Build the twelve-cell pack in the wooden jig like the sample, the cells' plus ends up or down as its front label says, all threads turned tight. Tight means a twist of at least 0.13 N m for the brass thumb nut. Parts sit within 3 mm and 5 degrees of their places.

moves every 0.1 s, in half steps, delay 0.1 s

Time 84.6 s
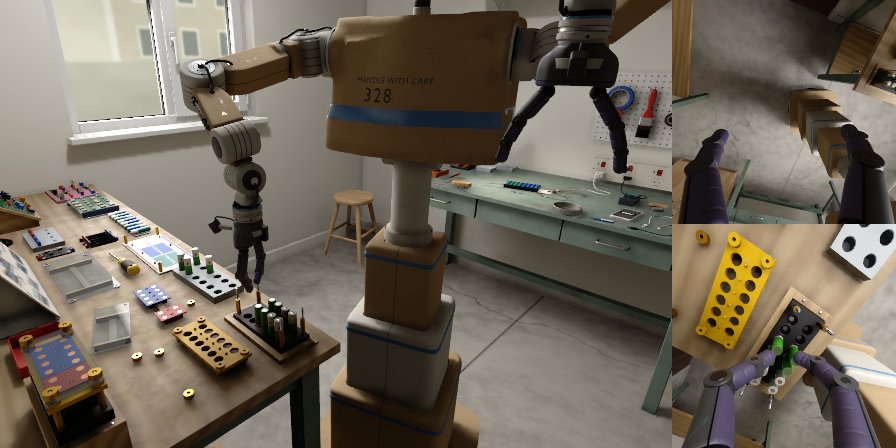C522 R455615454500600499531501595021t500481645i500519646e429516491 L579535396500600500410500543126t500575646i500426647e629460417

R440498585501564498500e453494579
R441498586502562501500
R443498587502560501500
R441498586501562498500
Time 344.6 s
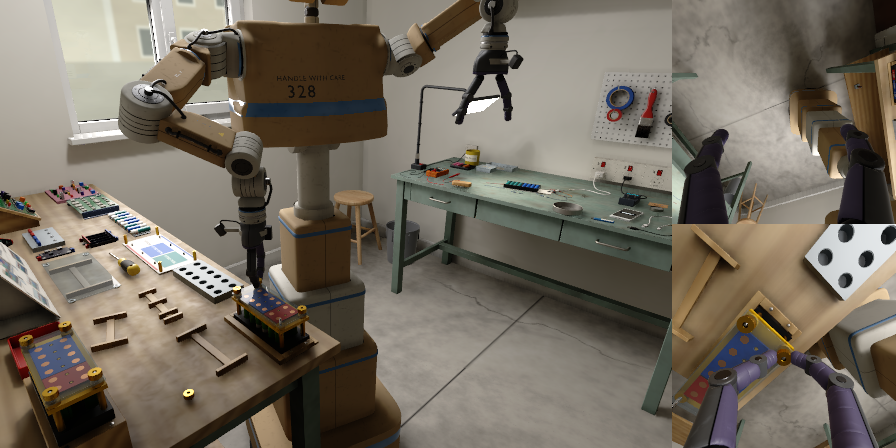C522 R456623468500600500518500598012t500485646i500514646e410527459 L591535507500600500409500459126t500575646i500426647e606460558

R499498502500612500500
R499498502500610500500
R499498502500610500500e501506503
R499498502500612500500
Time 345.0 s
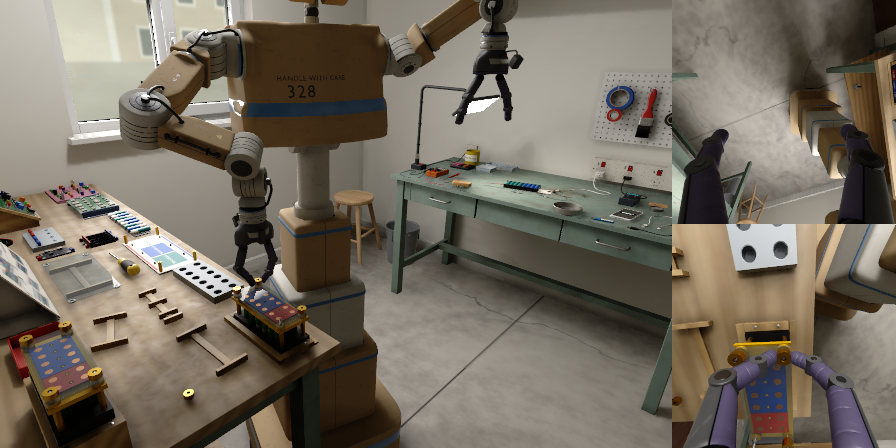C522 R456623468500600500584500554012t500485646i500514646e408530461 L591535507500600500409500459126t500575646i500426647e606460558

R499498502500612500500e502502501
R499498502500612500500e503500499
R499498502500610500500
R499498502500606500500e500502500
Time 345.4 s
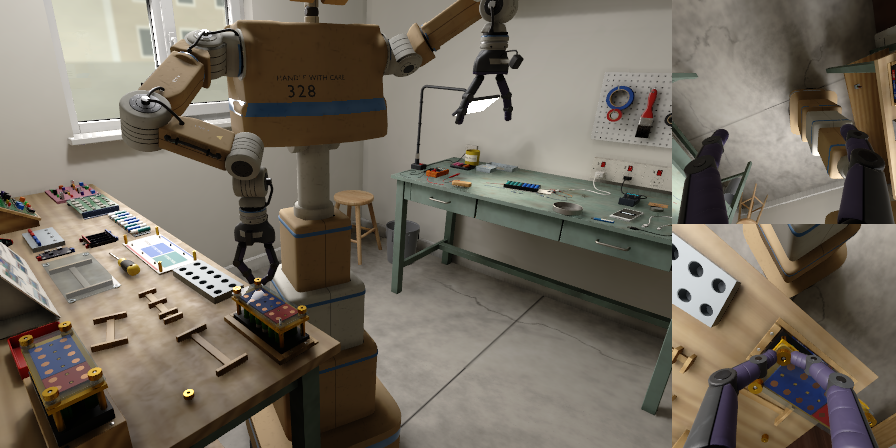C522 R456623468500600500597500475012t500485646i500514646e408531461 L591535507500600500409500459126t500575646i500426647e606460558

R499498502500582500500e503492495
R499498502500550500500
R498498503500524500500
hold
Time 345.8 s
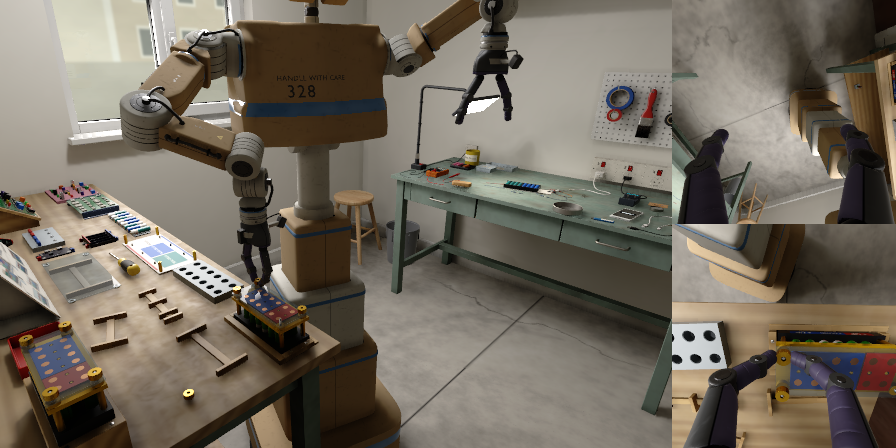C522 R456623468499600500565500424012t500485646i500513646e409531461 L591535507500600500409500459126t500575646i500426647e606460558

hold
R499498502500502500500t500505498i500491497
Rt500502499i500497499
R499498502500502500500t500499500i500501500
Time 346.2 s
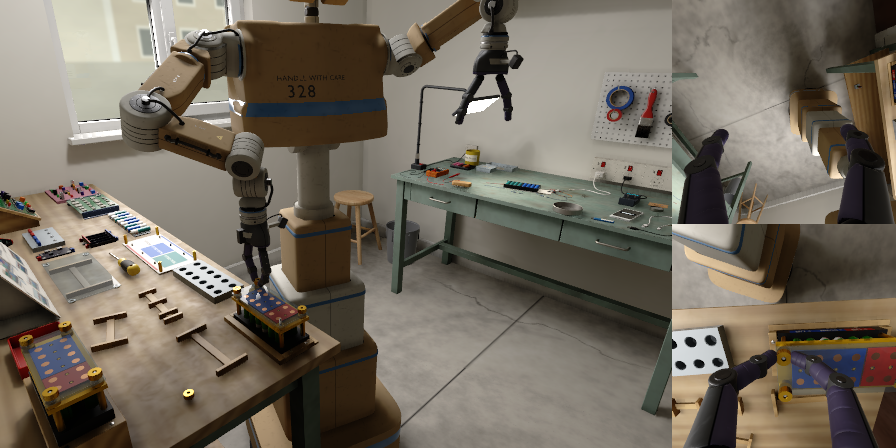C522 R456623468499600500562501422012t500485646i500514646e408531461 L591535507500600500409500459126t500575646i500426647e606460558

R498496503t500497500i500503500
R498492503498492499500t500495500i500505500
R497488501498476499500t500493500i500508500
R499490502500442500500
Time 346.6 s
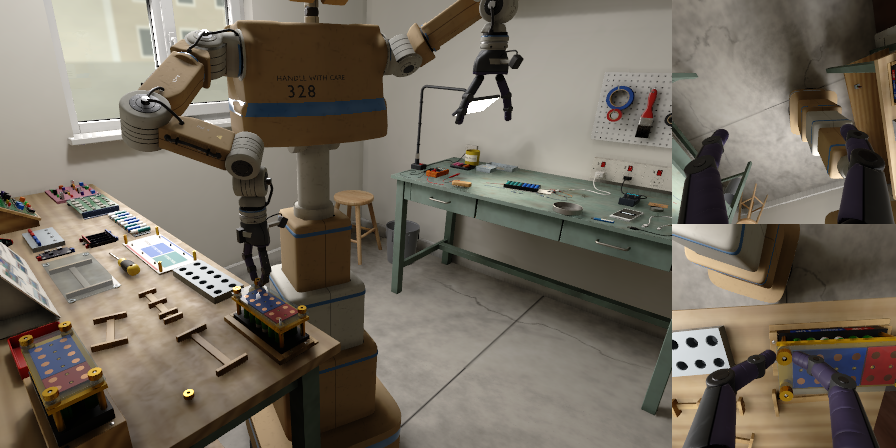C522 R455622469500600500563500423018t500482646i500517646e408531461 L591535507500600500409500459126t500575646i500426647e606460558

R499494502500410500500i500504500
R499496502500394500500e508482491
R499498502500392500500
R499498502500392500500
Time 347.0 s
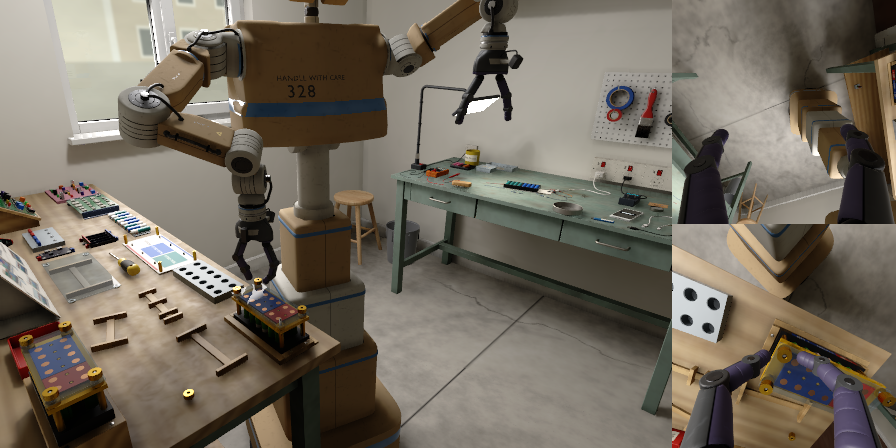C522 R455621468500600500596500471029t500477646i500523646e409528460 L590535507500600500409500459126t500575646i500426647e606460558

R499498502500392500500
R499498502500392500500
R499498502500390500500e513482491
R499496502500392500500
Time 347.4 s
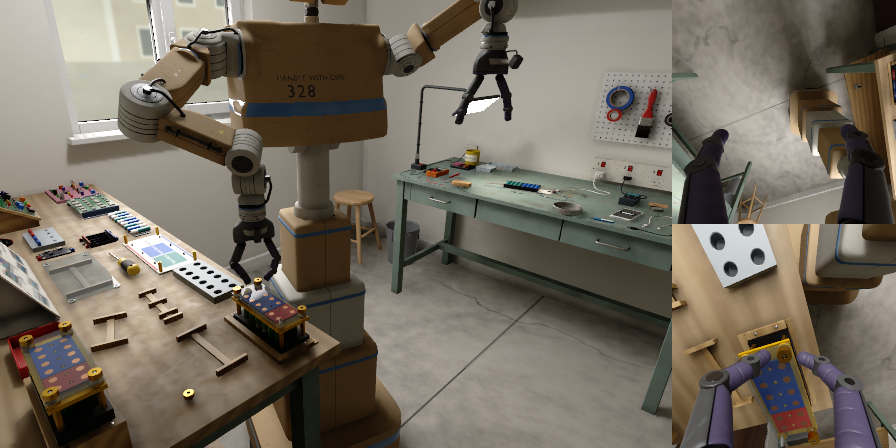C522 R455621468500600500587500549029t500476646i500523646e410526459 L590535507500600500409500459126t500575646i500426647e606460558

R499496502500394500500
R499498502500390500500
R499498502500390500500
R498498503500390500500
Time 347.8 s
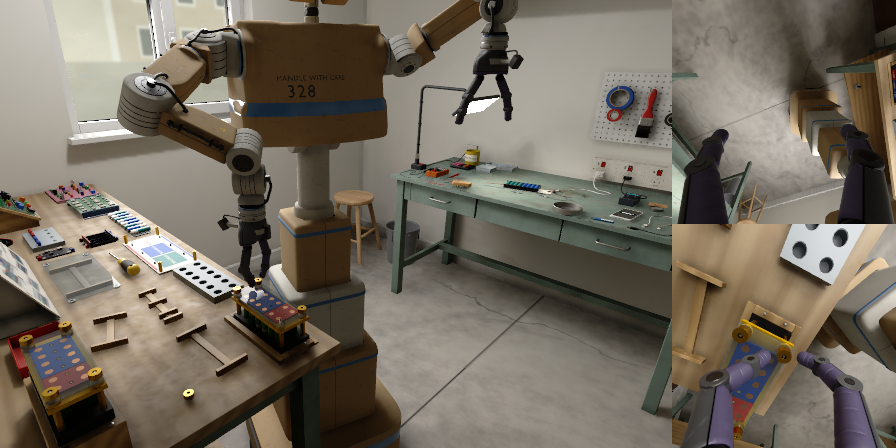C522 R455621468500600500525500597029t500476646i500523646e411522457 L591535507500600500409500459126t500575646i500426647e606460558

R499496502500390500500e514482492
R499496502498392499500
R499498502498390499500
R499498502500390500500
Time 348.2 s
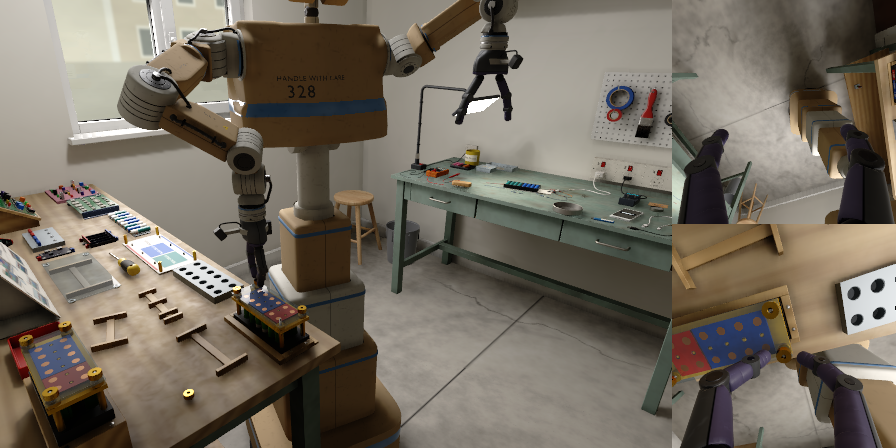C522 R455621468500600500447500585029t500476646i500523646e414519456 L591535507500600500409500459126t500575646i500426647e606460559

R499498502500392500500e520480494
R499498502500390500500
R499496502500392500500e506496499
R499496502500392500500
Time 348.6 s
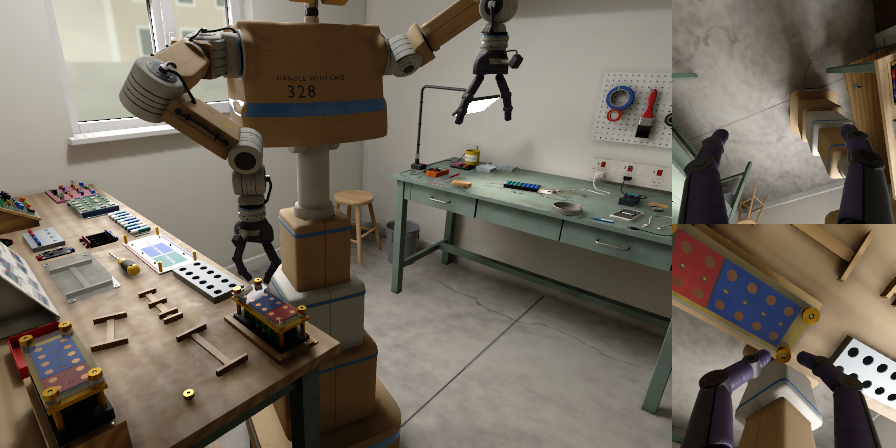C522 R455621468500600500402500520029t500476646i500523646e417515455 L591535507500600500409500459126t500575646i500426647e606460558

R497498501500394500500e500500500
R499498502498390499500
R498500503500392500500
R499500502500392500500
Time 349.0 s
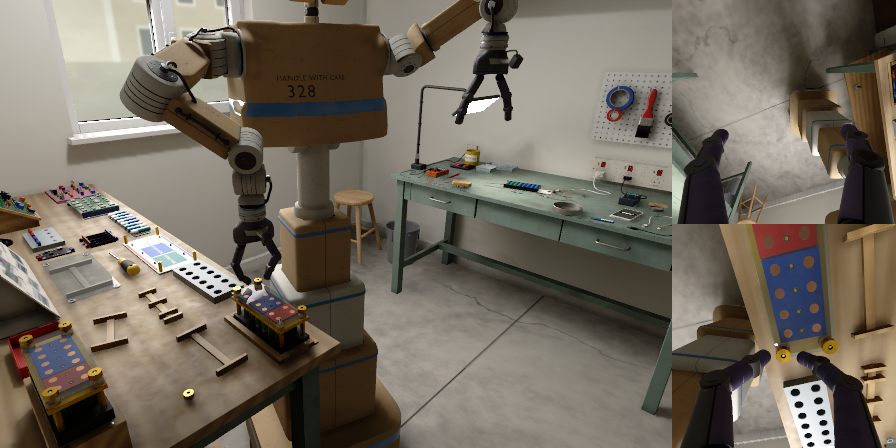C522 R455621468500600500418500442029t500476646i500523646e417515455 L590535507500600500409500459126t500575646i500426647e606460559

R499500502500398500500
R499500502500422500500
R499500502500448500500
R499498502500476500500
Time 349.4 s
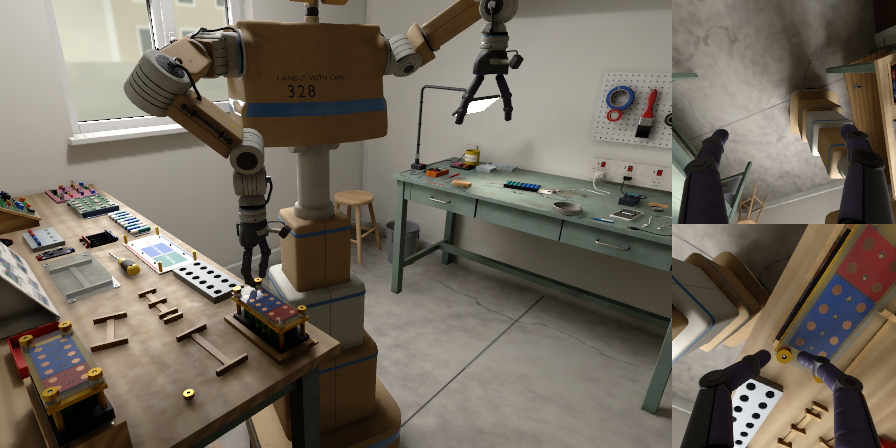C522 R455622469500600500476500403029t500476646i500523646e420513454 L591535507500600500409500459126t500575646i500426647e606460558

hold
hold
R499500502500498500500t500504500i500496500
R499502502
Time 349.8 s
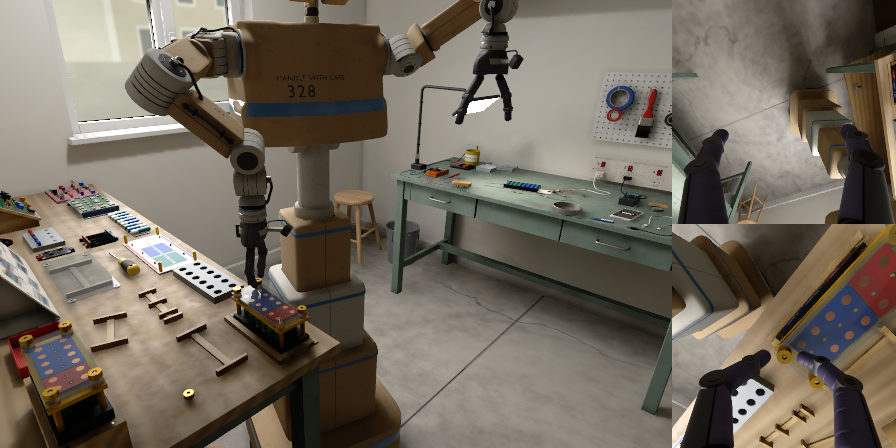C522 R455622469500600500487500401029t500476646i500523646e420512454 L591535507500600500409500459126t500575646i500426647e606460559

R499502502500496500500t500504500
Rt500504500i500496500
R499498502500498500500t500504500i500496500
R499496502498498499500t500504500i500496500
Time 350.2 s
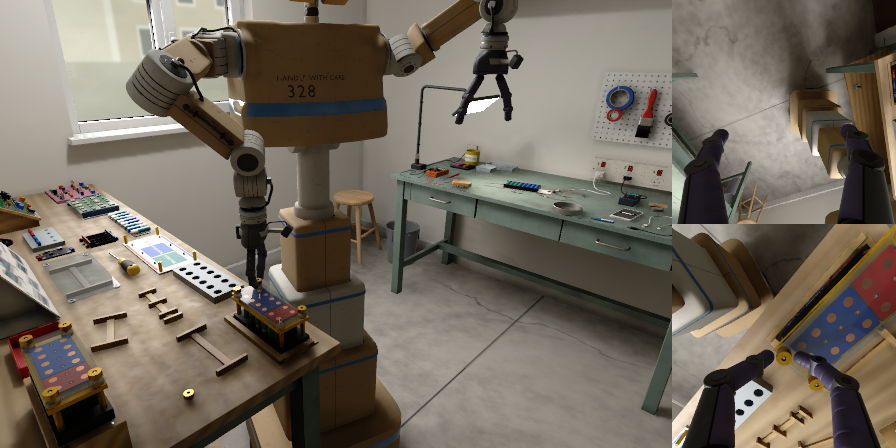C522 R456623468499600500489500401021t500481646i500519646e421513454 L591535507500600500409500459126t500575646i500426647e606460559

Rt500502499i500497499
R497498501500508500500t500506498i500491497
R499498502500548500500t500511496i500484494
R499498502500588500500t500512495i500482493
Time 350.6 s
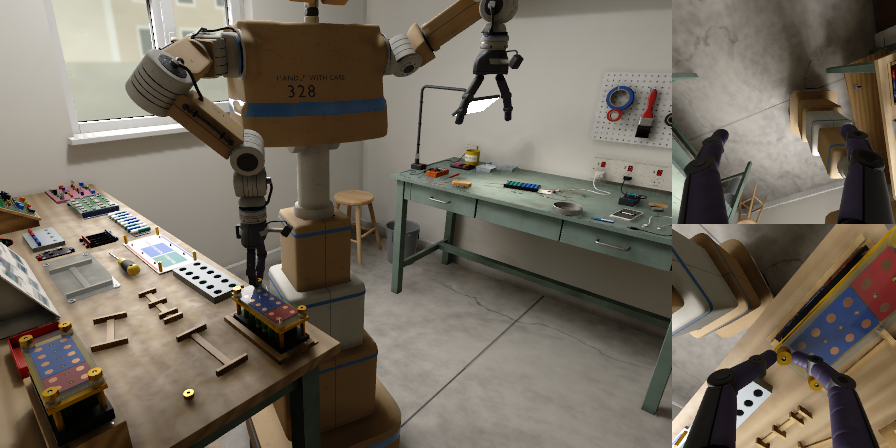C522 R456622468500600500488500401014t500484645i500515646e420513454 L591535507500600500409500459126t500575646i500426647e606460559

R499498502500608500500t500512495
R499496502500610500500
R499496502498610499500
R498498503498612499500
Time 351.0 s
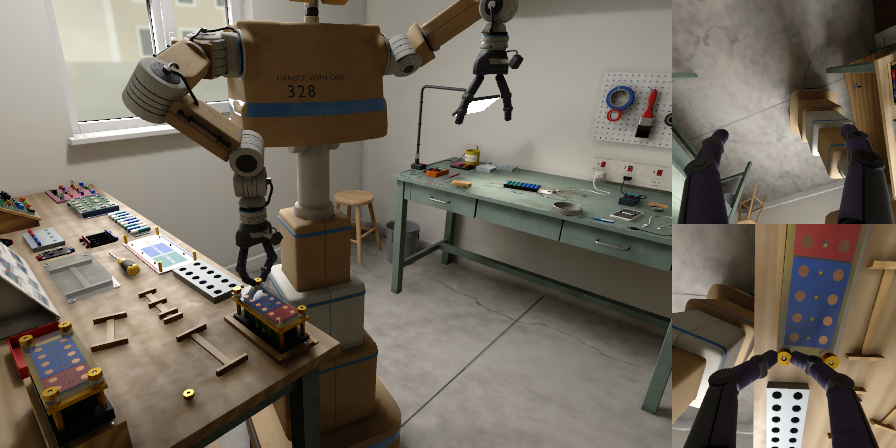C522 R456622468500600500425500434011t500486645i500514646e417517455 L591535507500600500409500459126t500575646i500426647e606460559

R499498502500612500500
R499498502500612500500
R499498502500610500500
R499496502500610500500e491510504
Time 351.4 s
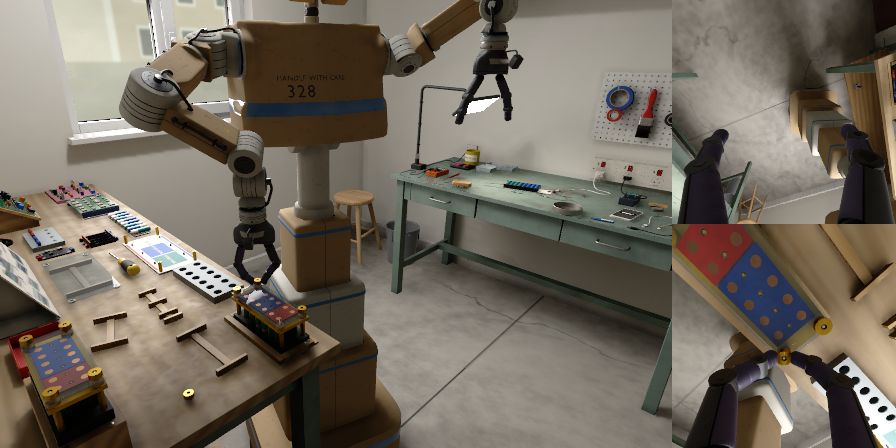C522 R455623468500600500401500512011t500486645i500514646e414521456 L591535507500600500409500459126t500575646i500426647e606460559

R499496502500612500500
R499498502500612500500
R499498502500612500500
R499498502500612500500
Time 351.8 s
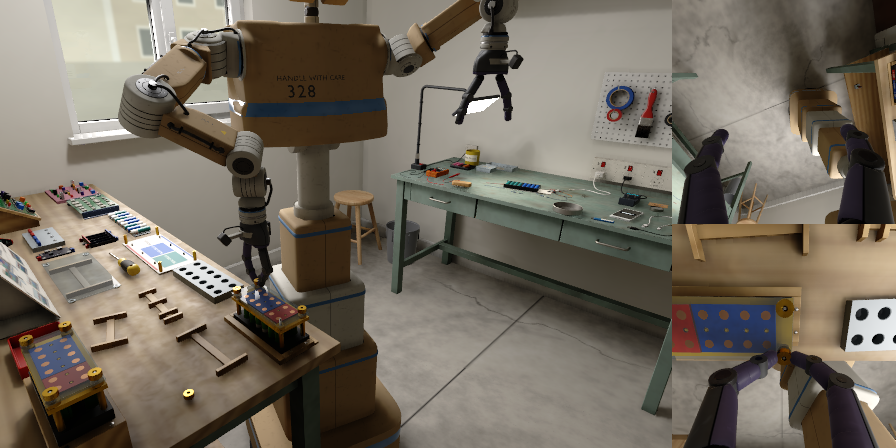C522 R455623468500600500441500581011t500486645i500514646e411524458 L591535507500600500409500459126t500575646i500426647e606460559

R499496502500612500500e497510505
R499496502499610502500
R499498502499614502500
R499498502498614499500
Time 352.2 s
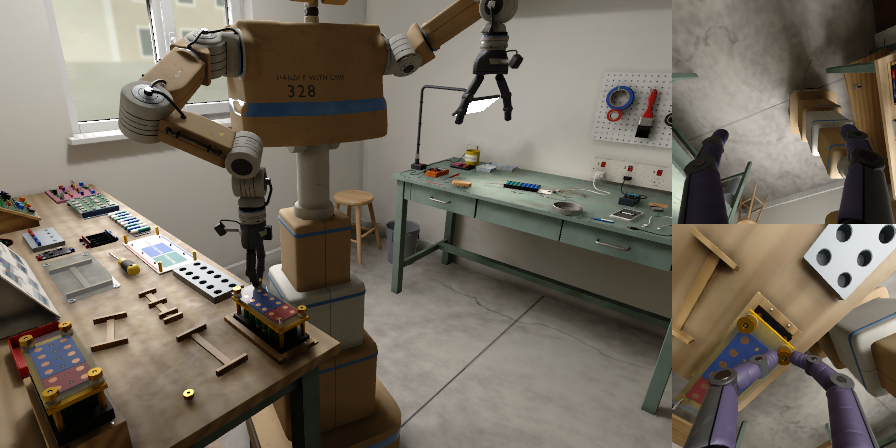C522 R455622468500600500519500598011t500486645i500514646e410527459 L590535507500600500409500459126t500575646i500426647e606460558

R498496503498610499500
R499496502500606500500e498508503
R499498502500582500500
R499498502500550500500
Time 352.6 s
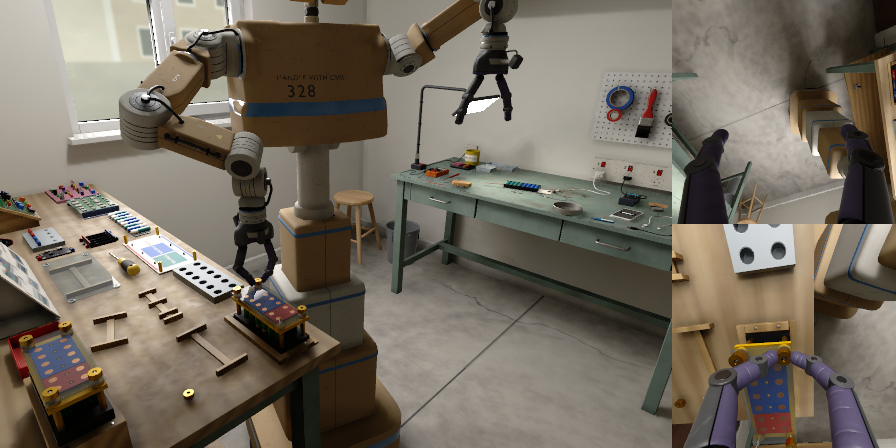C522 R455623468500600500585500552011t500486645i500514646e408530461 L590535507500600500409500459126t500575646i500426647e606460558

R499496502500524500500
R499496502500508500500
hold
hold
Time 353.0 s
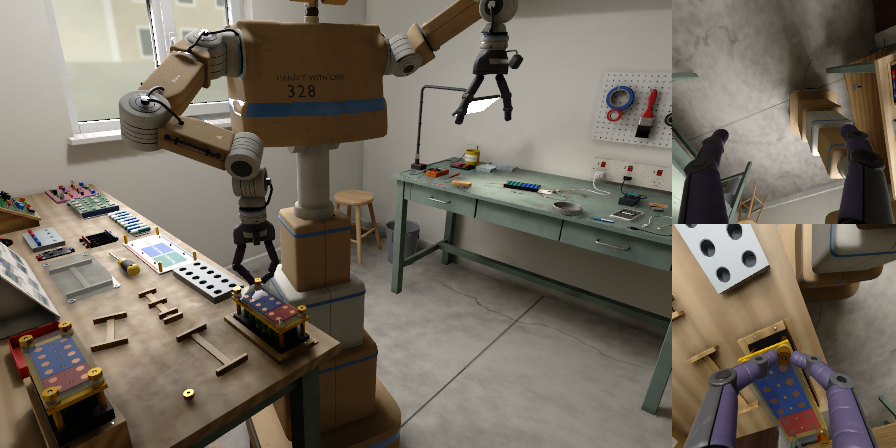C522 R455622468500600500595500531011t500486645i500514646e408531461 L591535507500600500409500459126t500575646i500426647e606460558

R499498502500502500500t500518492i500474487
R499498502500506500500t500522489i500469482
R499496502500516500500t500522489i500468482
R499496502500526500500i500468481
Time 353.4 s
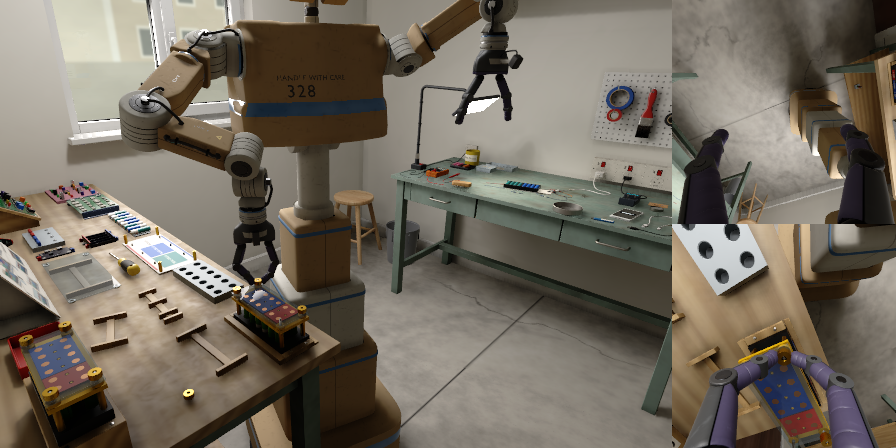C522 R455623468500600500596500527010t500486645i500513646e408531461 L590535507500600500409500459126t500575646i500426647e606460558

R499496502500534500500t500522489
R499496502500536500500
R499496502498538499500
R499496502498536499500e502494497
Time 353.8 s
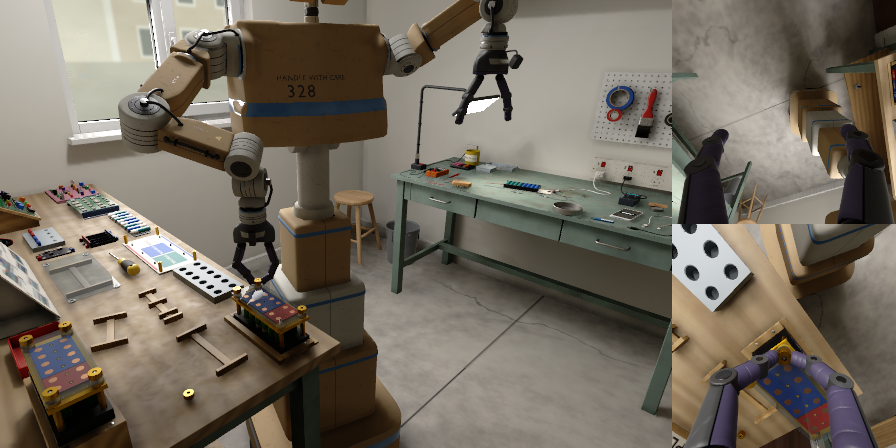C522 R455623468500600500600500503010t500487645i500513646e408532462 L590535507500600500409500459126t500575646i500426647e606460558

R499498502500522500500
hold
R499496502
hold
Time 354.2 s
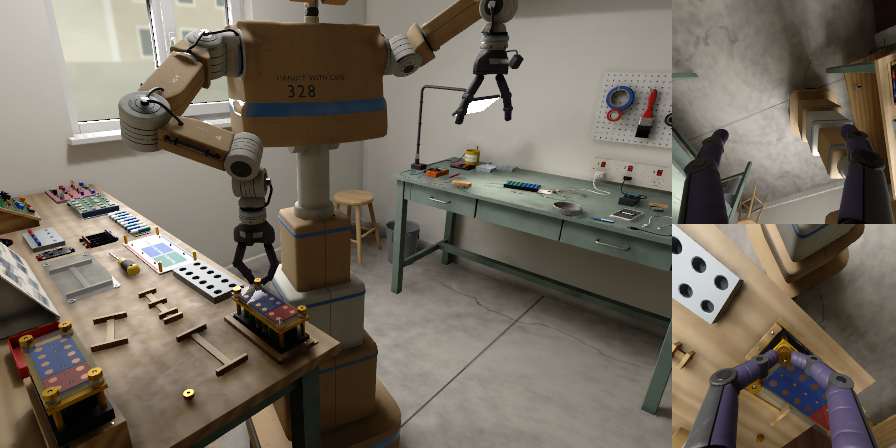C522 R455623468500600500599500489010t500487645i500513645e408531461 L591535507500600500409500459126t500575646i500426647e606460558

R499496502500502500500
R499496502500516500500
R499496502500528500500
R499496502500520500500
hold
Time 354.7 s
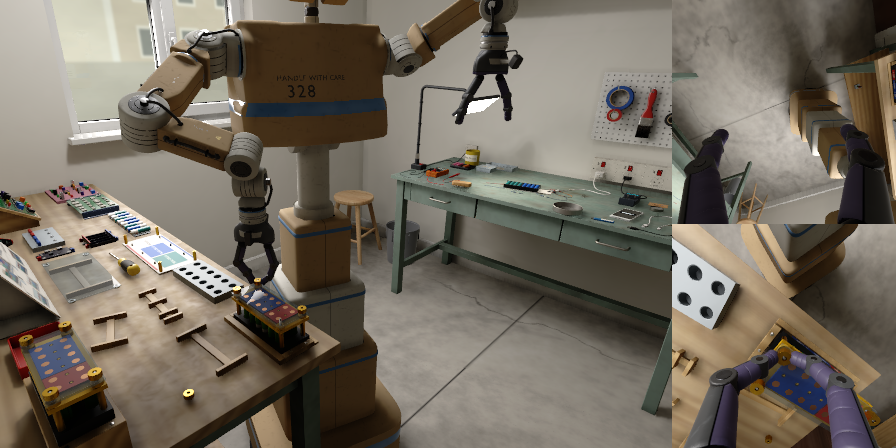C522 R455623468500600500598500479010t500487645i500513645e408531462 L590535507500600500409500459126t500575646i500426647e606460558

R499496502500502500500
hold
hold
Rt500517492i500475487
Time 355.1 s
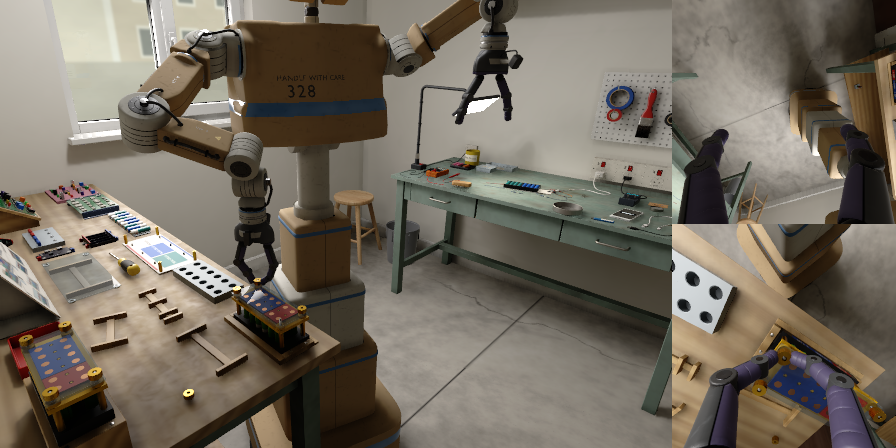C522 R455623468500600500597500476010t500487645i500513645e408532462 L590535507500600500409500459126t500575646i500426647e606460558

R499496502498502499500t500506498i500491497
R499496502498504499500t500499500i500501500
R499496502500502500500t500497500i500503500
R499492502500492500500t500495500i500505500
R499488502500476500500t500492500i500507500e509480489
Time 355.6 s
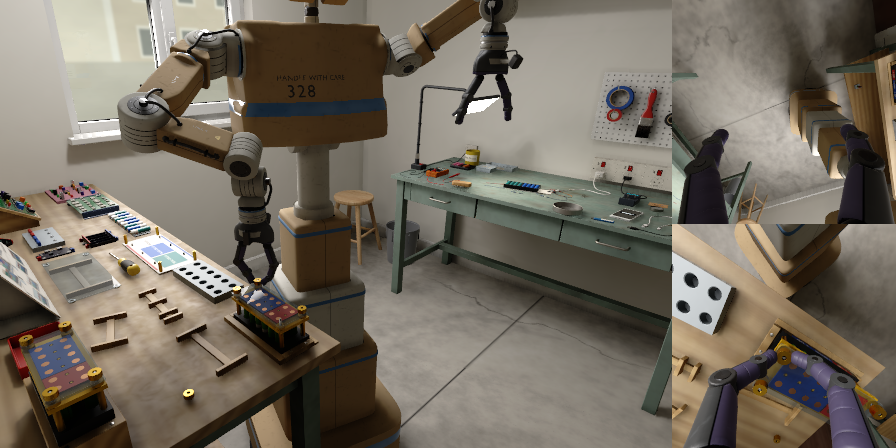C522 R455622468500600500597500474015t500484646i500516646e407532462 L590535507500600500409500459126t500575646i500426647e606460558

R498492503500446500500e512472484
R499496502500418500500
R499496502500408500500
R499496502500404500500
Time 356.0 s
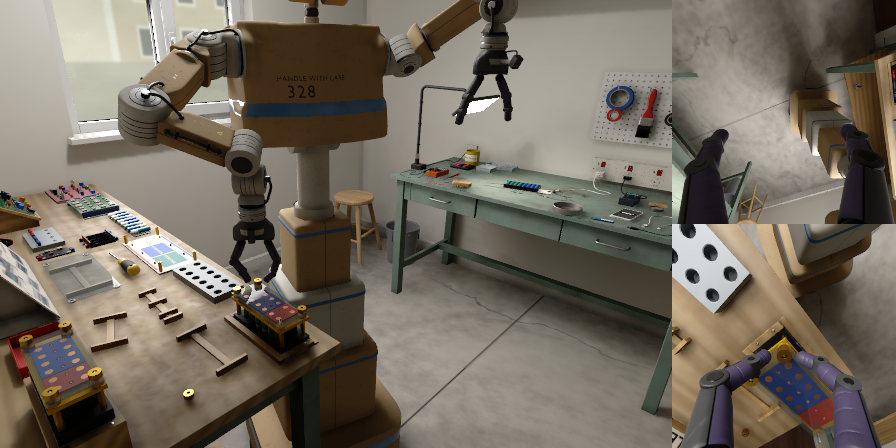C522 R455621468500600500599500512029t500477646i500522646e409527459 L591535507500600500409500459126t500575646i500426647e606460558

R499498502500404500500
R499498502500402500500
R498498503500404500500
R501498503500404500500
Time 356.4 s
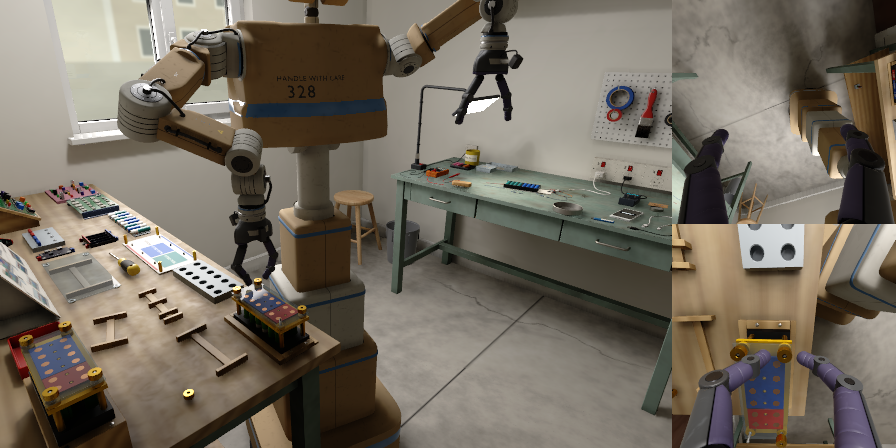C522 R455621468500600500567500574029t500476646i500523646e410525459 L590535507500600500409500459126t500575646i500426647e606460559

R499498502499402502500
R499498502498404499500
R499500502500402500500
R499500502500408500500
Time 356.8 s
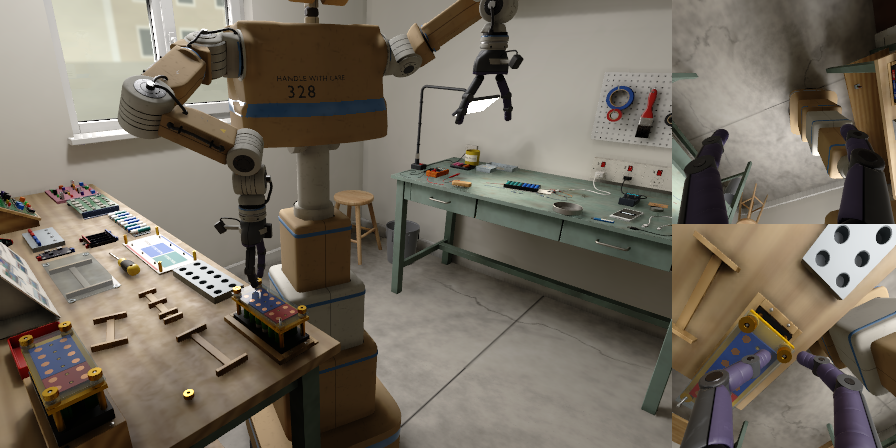C522 R455621468500600500501500600029t500476646i500523646e411524458 L591535507500600500409500459126t500575646i500426647e606460558

R499500502500428500500
R498500503500452500500
R498498503500476500500
R499498502
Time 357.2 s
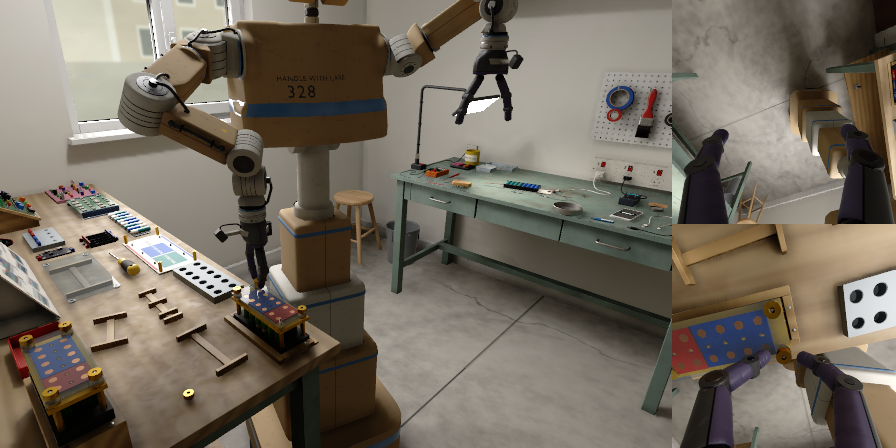C522 R455622468500600500449500586029t500476646i500523646e412522457 L591535507500600500409500459126t500575646i500426647e606460559

hold
hold
hold
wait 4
R501498503500498500500t500504500i500496500e507494497
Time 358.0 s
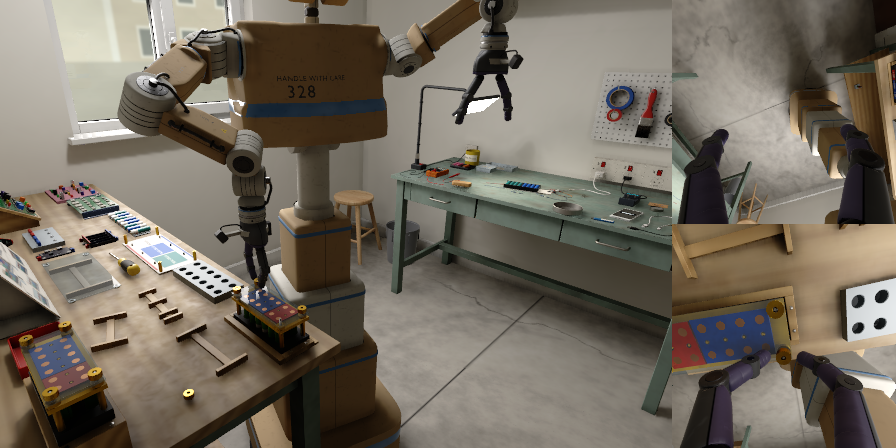C522 R455622468500600500447500585029t500476646i500523646e412522457 L591535507500600500409500459126t500575646i500426647e606460559

R501498503500496500500i500498500
Rt500506498i500490497
R499498502498496499500t500503500i500497500
Rt500503501i500497501
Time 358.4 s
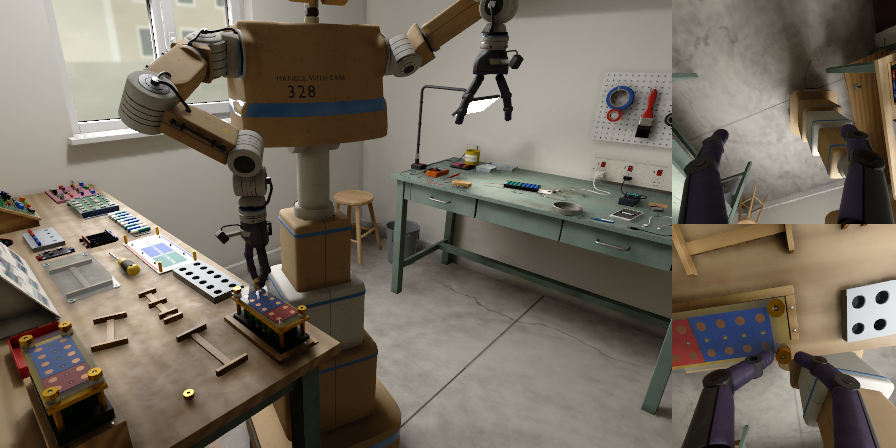C522 R456622469500600500445500584019t500481645i500517645e413522457 L591535507500600500409500459126t500575646i500426647e606460559

R499498502500498500500i500499502
Rt500503501i500497501
Rt500502499i500497499
R499498502500502500500t500512495i500484493
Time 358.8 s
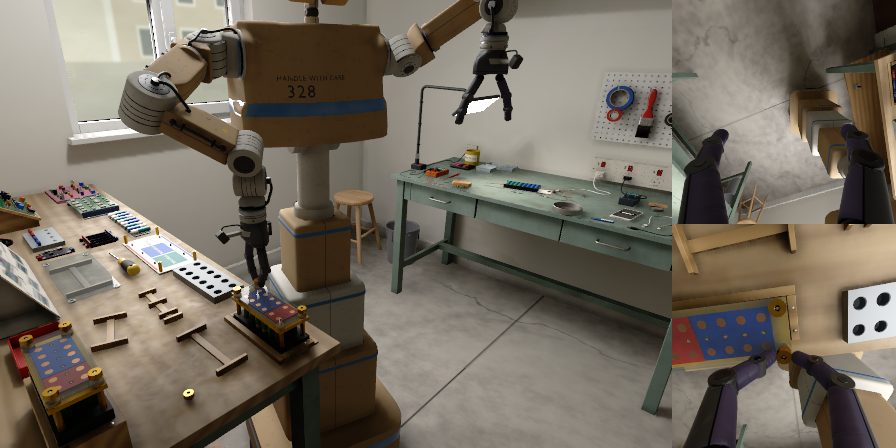C522 R456622468500600500444500583015t500484646i500516647e413522457 L591535507500600500409500459126t500575646i500426647e606460559

R499498502500504500500t500520490i500472485
R499496502500516500500t500524488i500466481
R499496502500530500500
R499496502500536500500
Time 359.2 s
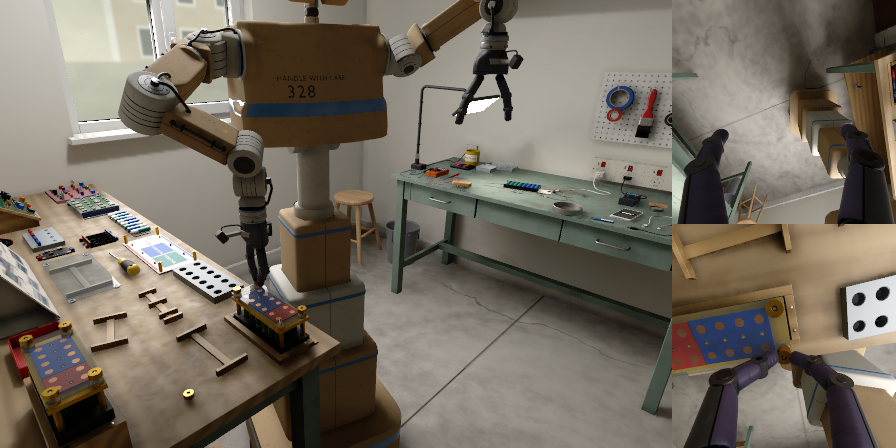C522 R456622468500600500451500587010t500486645i500513645e413522457 L591535507500600500409500459126t500575646i500426647e606460559

R499496502500534500500
R499496502500522500500
hold
hold
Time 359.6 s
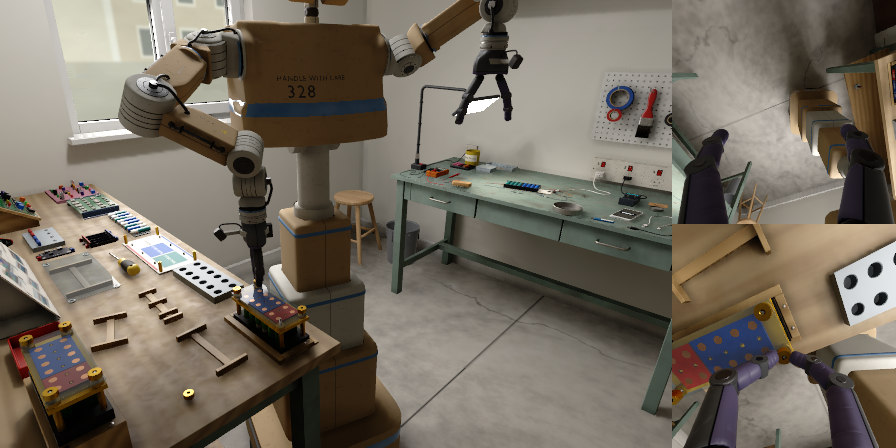C522 R456622468500600500469500595010t500486645i500513646e412523457 L590535507500600500409500459126t500575646i500426647e606460559

R499496502498516499500
R499496502498530499500
R499496502500522500500
hold
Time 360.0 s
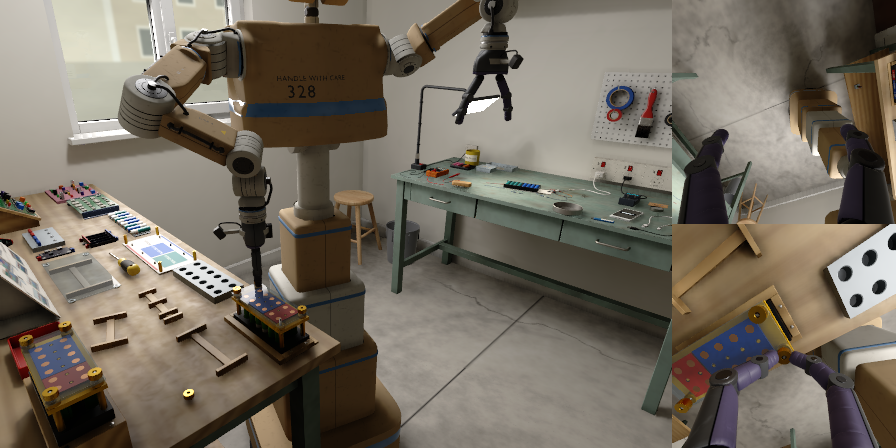C522 R456622468500600500482500598010t500486645i500513646e411524458 L590535507500600500409500459126t500575646i500426647e606460559

hold
R499496502500516500500
R499496502500530500500
R499496502500522500500
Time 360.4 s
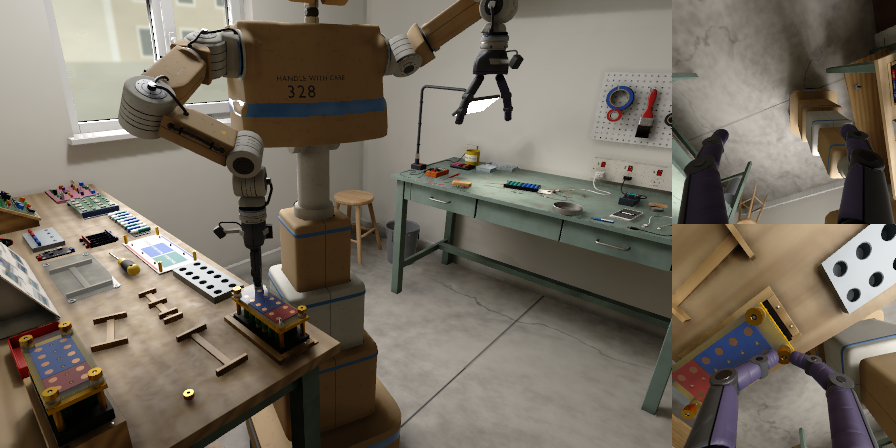C522 R456622468500600500490500600010t500486645i500513646e411524458 L591535507500600500409500459126t500575646i500426647e606460559

hold
hold
R499496502500516500500
R499496502500530500500
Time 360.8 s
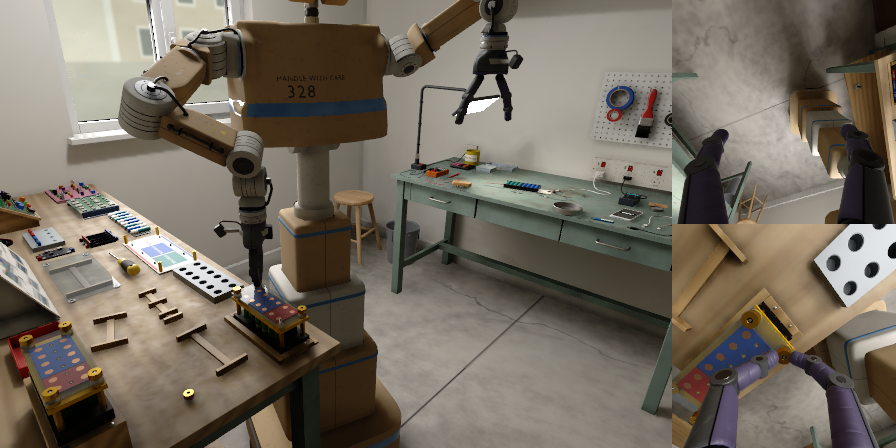C522 R456622468500600500498500600010t500486645i500513646e411524458 L590535507500600500409500459126t500575646i500426647e606460559

R499496502498522499500
hold
R499496502500502500500
hold
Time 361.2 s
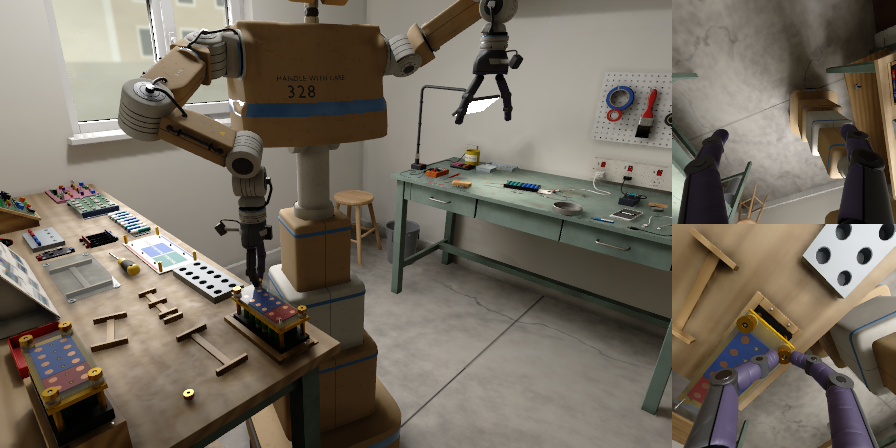C522 R456622468500600500510500599010t500486645i500513646e411525458 L590535507500600500409500459126t500575646i500426647e606460559

hold
R499496502500516500500
R499496502500528500500
R499496502500522500500
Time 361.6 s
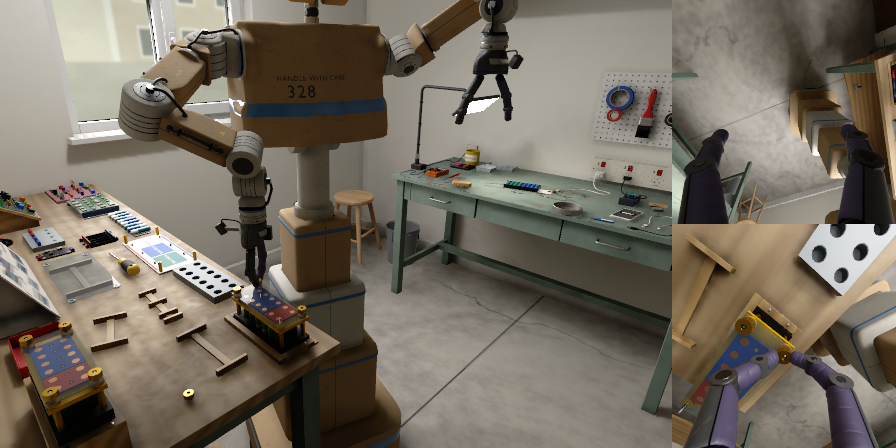C522 R456622468500600500518500598010t500486645i500513646e411525458 L591535507500600500409500459126t500575646i500426647e606460559

hold
hold
R499496502500516500500
R499496502500530500500e503498499
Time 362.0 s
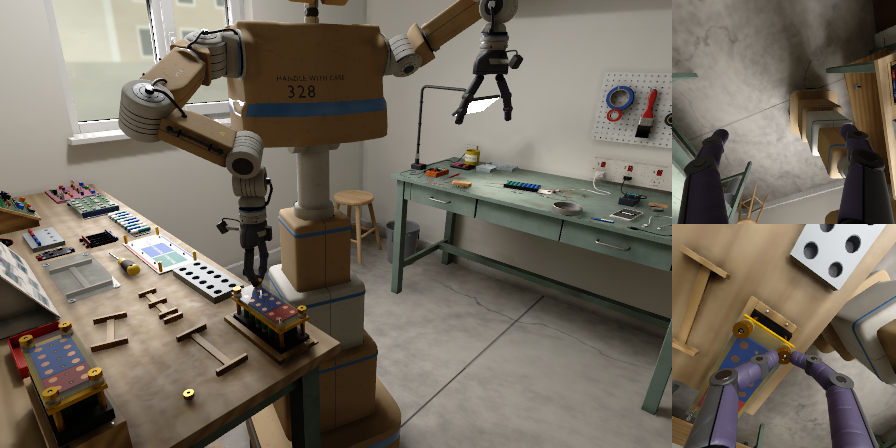C522 R456622468500600500525500597010t500486645i500513646e410526458 L590535507500600500409500459126t500575646i500426647e606460559

R499496502498522499500
hold
R499496502500502500500
hold
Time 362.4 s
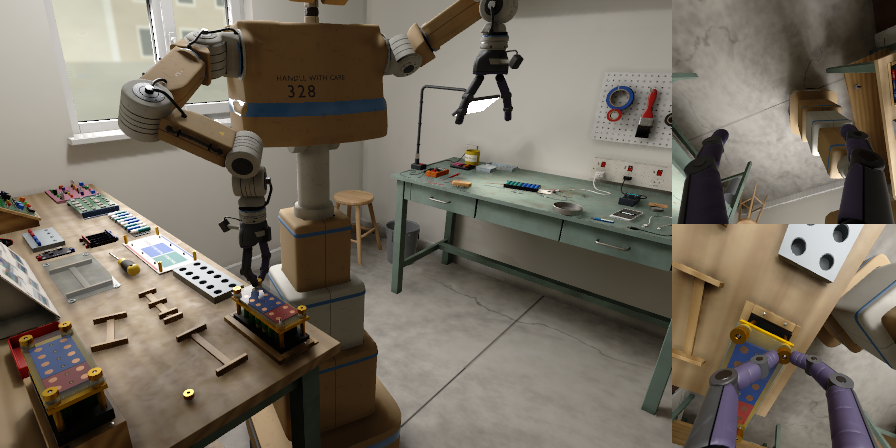C522 R456622468500600500537500593010t500486645i500514646e410525459 L591535507500600500409500459126t500575646i500426647e606460558

hold
R499496502500518500500
R499496502500530500500
R498496503500522500500
